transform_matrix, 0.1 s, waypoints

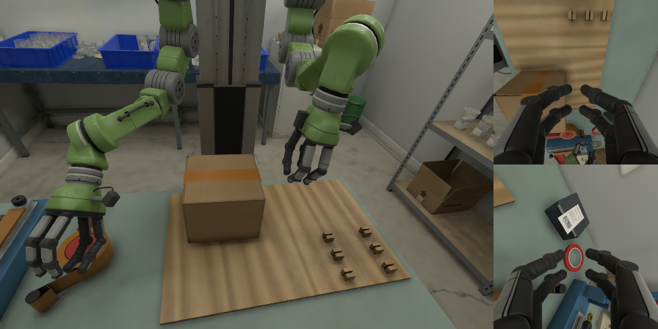R 649 -397 936, 79 -16 -59, 48 -44 76, 30, tips 18 -23 146, 18 23 147, -18 23 147, -18 -23 147. L 566 58 1041, 10 -20 -97, 99 -2 10, 12, tips 18 14 146, 18 -13 146, -18 -14 146, -18 14 146. Base. Camera 917 -145 1365, -76 19 -62, 19 98 7
right matrix: 0.381 0.475 0.793 0.649 0.884 -0.439 -0.162 -0.397 0.271 0.763 -0.587 0.936; gripper: 0.030; thumb: 0.018 -0.023 0.146; index: 0.018 0.023 0.147; middle: -0.018 0.023 0.147; ring: -0.018 -0.023 0.147
left matrix: 0.044 0.994 0.097 0.566 0.979 -0.023 -0.202 0.058 -0.198 0.104 -0.975 1.041; gripper: 0.012; thumb: 0.018 0.014 0.146; index: 0.018 -0.013 0.146; middle: -0.018 -0.014 0.146; ring: -0.018 0.014 0.146
base: 0.000 0.000 0.000

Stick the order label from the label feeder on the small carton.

right matrix: 0.101 0.378 0.920 0.683 0.991 -0.123 -0.058 -0.366 0.092 0.918 -0.387 0.917; gripper: 0.029; index: 0.018 0.022 0.147; middle: -0.018 0.022 0.147
left matrix: 0.045 0.995 0.087 0.532 0.978 -0.026 -0.205 0.046 -0.202 0.095 -0.975 1.030; index: 0.018 -0.014 0.146
base: -0.001 0.000 0.000
